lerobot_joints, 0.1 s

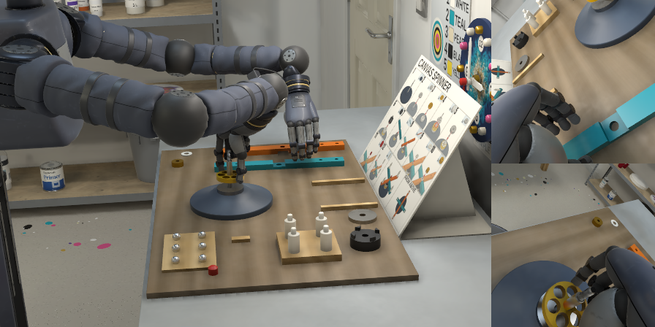R joints 81 31 -92 91 119 -73 -66, 444 -53 934, -10 -7 -99, -51 86 0, 37, tips 15 9 124, 15 79 125, 7 45 63, -11 43 56, -22 42 51. L joints 64 30 -61 64 96 -76 -69, 610 141 901, 4 0 -100, 4 100 0, 40, tips 15 -19 124, 21 -74 126, 4 -74 125, -12 -75 122, -27 -77 109. Torso joints 710. Base. Camera 408 -1687 1569, 4 93 -35, 100 -6 -4
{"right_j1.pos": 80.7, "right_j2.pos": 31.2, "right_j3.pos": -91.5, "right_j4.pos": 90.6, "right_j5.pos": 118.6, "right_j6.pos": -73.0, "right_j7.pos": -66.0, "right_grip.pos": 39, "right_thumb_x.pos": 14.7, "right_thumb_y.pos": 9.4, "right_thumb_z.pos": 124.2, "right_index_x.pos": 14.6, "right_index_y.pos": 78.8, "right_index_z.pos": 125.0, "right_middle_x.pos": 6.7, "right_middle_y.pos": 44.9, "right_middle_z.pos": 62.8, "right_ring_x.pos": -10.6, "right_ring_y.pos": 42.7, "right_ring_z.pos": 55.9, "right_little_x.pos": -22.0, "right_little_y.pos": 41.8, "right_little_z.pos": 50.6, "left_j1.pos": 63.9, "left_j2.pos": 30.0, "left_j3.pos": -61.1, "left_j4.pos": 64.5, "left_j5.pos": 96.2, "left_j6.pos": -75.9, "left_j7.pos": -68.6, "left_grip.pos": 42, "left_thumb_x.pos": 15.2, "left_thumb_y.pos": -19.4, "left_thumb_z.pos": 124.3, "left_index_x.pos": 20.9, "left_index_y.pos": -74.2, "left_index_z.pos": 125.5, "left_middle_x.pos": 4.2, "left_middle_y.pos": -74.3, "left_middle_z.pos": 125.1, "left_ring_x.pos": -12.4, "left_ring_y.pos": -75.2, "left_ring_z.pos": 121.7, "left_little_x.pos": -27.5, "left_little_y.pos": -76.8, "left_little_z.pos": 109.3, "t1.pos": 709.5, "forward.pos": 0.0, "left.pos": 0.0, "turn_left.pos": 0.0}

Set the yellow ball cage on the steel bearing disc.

{"right_j1.pos": 79.2, "right_j2.pos": 30.6, "right_j3.pos": -92.2, "right_j4.pos": 89.3, "right_j5.pos": 117.9, "right_j6.pos": -72.6, "right_j7.pos": -66.9, "right_grip.pos": 23, "right_thumb_x.pos": 15.7, "right_thumb_y.pos": 19.4, "right_thumb_z.pos": 124.3, "right_index_x.pos": 15.6, "right_index_y.pos": 69.8, "right_index_z.pos": 125.0, "right_middle_x.pos": 6.7, "right_middle_y.pos": 44.9, "right_middle_z.pos": 62.7, "right_ring_x.pos": -10.8, "right_ring_y.pos": 42.9, "right_ring_z.pos": 55.6, "right_little_x.pos": -21.6, "right_little_y.pos": 41.8, "right_little_z.pos": 50.5, "left_j1.pos": 63.9, "left_j2.pos": 30.0, "left_j3.pos": -61.1, "left_j4.pos": 64.6, "left_j5.pos": 96.1, "left_j6.pos": -75.8, "left_j7.pos": -68.5, "left_grip.pos": 42, "left_thumb_x.pos": 15.3, "left_thumb_y.pos": -19.0, "left_thumb_z.pos": 124.3, "left_index_x.pos": 20.9, "left_index_y.pos": -74.8, "left_index_z.pos": 125.7, "left_middle_x.pos": 4.1, "left_middle_y.pos": -74.8, "left_middle_z.pos": 125.2, "left_ring_x.pos": -12.4, "left_ring_y.pos": -75.0, "left_ring_z.pos": 121.7, "left_little_x.pos": -27.4, "left_little_y.pos": -76.6, "left_little_z.pos": 109.3, "t1.pos": 709.7, "forward.pos": 0.0, "left.pos": 0.0, "turn_left.pos": 0.0}
